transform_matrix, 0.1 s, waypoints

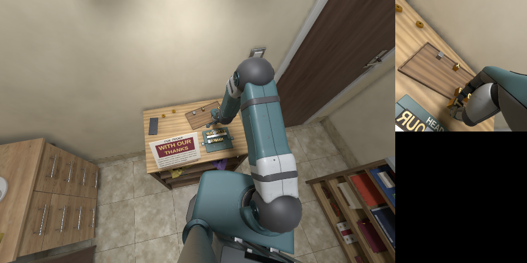R 521 209 77, -3 -6 -100, 90 44 -5, 4, tips 15 33 124, 16 60 124, 7 45 63. Base. Head 14 63. Camera 1 188 950, 44 11 -89, 24 -97 0
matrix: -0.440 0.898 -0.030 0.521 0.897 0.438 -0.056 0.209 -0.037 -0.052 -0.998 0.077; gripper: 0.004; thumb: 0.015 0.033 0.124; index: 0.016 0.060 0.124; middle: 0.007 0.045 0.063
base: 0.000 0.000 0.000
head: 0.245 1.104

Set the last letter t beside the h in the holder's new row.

matrix: -0.453 0.890 -0.047 0.463 0.891 0.450 -0.065 0.181 -0.037 -0.071 -0.997 0.073; gripper: 0.000; thumb: 0.016 0.039 0.122; index: 0.017 0.055 0.123
head: 0.243 1.103
